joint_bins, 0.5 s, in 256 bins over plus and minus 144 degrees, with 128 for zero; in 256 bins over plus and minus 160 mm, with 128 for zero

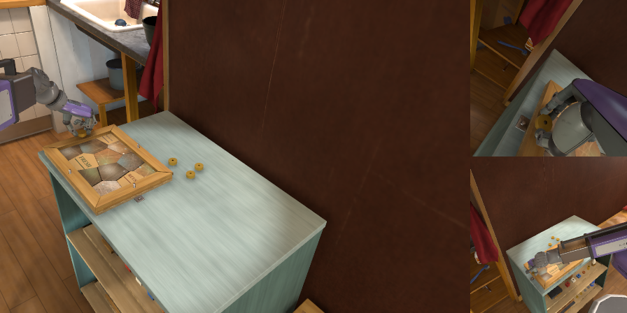R joints -68 74 117 -36 -59 74, 375 566 50, -1 1 -100, 99 15 -1, 21, tips 16 28 122, 24 64 122, 7 65 123, -8 29 66, -16 31 57. Torso joints 696. Base. Camera 252 -518 719, 46 67 -58, 86 -50 10

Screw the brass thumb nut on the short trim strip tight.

128 130 219 137 94 173 18 128 128 128 128 128 128 128 128 128 128 128 127 128 128 128 128 128 128 128
